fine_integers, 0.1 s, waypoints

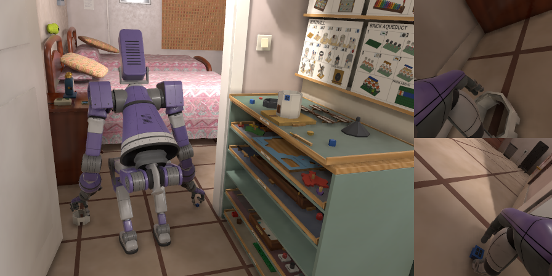R 238 -421 29, 0 0 -100, 13 -99 0, 21, tips 15 22 124, 15 72 126, 6 43 74, -10 40 66. L 311 318 68, 0 0 -100, -77 -64 0, 96, tips 16 13 123, 23 -104 125, 6 -106 125, -10 -41 66. Base. Camera -1580 385 1235, 85 -40 -35, -40 -91 5
23838,-42078,2915,31319,2078,41,2070,1454,2184,12428,1498,7169,12568,591,4340,7409,-985,4006,6597,31138,31834,6813,28394,-13328,-8,9600,1559,1254,12270,2350,-10445,12475,616,-10596,12542,-992,-4057,6634,0,0,0

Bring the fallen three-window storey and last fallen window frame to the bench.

23874,-41990,2150,31324,2414,28,2007,1465,2161,12429,1482,7121,12561,580,4362,7442,-983,4006,6606,31132,31829,6119,28405,-13548,82,9600,1552,1263,12266,2362,-10573,12453,615,-10616,12540,-991,-4057,6643,-29,12,0
